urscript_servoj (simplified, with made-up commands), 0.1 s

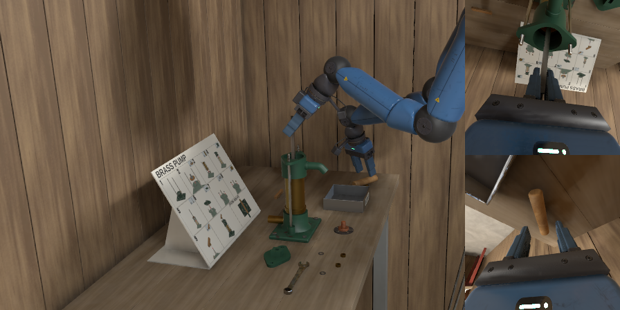R joints 18 18 60 -19 -84 109, 462 -417 847, -20 -28 -94, 82 -57 0, 52. L joints -29 18 99 -18 -82 26, 612 3 1093, 63 1 -78, -1 100 1, 14. Torso joints 830. Base. Camera 141 1584 1497, 37 -89 -27, -93 -37 -6
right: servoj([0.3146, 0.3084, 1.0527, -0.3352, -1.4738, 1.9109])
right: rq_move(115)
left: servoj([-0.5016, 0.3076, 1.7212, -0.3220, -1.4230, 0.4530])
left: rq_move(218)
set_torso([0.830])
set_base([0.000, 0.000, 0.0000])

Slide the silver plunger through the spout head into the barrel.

right: servoj([0.3149, 0.3076, 1.0538, -0.3352, -1.4738, 1.9106])
left: servoj([-0.5008, 0.2759, 1.6468, -0.3279, -1.3225, 0.4853])
left: rq_move(255)
set_base([0.000, 0.000, 0.0001])
